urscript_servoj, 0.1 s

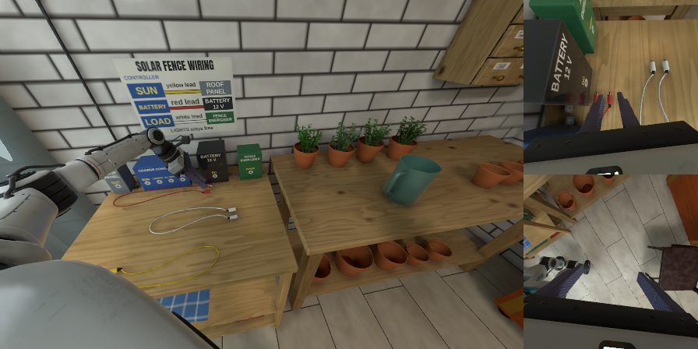R joints 115 -12 81 100 64 99 89, 340 -489 1122, 0 0 -100, 0 -100 0, 128. L joints 41 70 -38 63 98 -71 -58, 515 544 867, 36 -30 -89, -63 -77 1, 31. Torso joints 371. Base. Head 30 38. Camera 145 43 1353, 69 39 -61, 50 -87 0
servoj([1.9986, -0.2179, 1.4192, 1.7414, 1.1122, 1.7250, 1.5491]) # right
rq_move(0) # right
servoj([0.7097, 1.2247, -0.6646, 1.0914, 1.7162, -1.2476, -1.0164]) # left
rq_move(192) # left
set_torso([0.371])
set_base([0.000, 0.000, 0.0000])
set_head([0.5208, 0.6585])

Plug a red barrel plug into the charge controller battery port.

servoj([0.7161, 1.2137, -0.6673, 1.0753, 1.7025, -1.2416, -1.0216]) # left
set_base([0.000, 0.000, -0.0001])
set_head([0.5189, 0.6586])
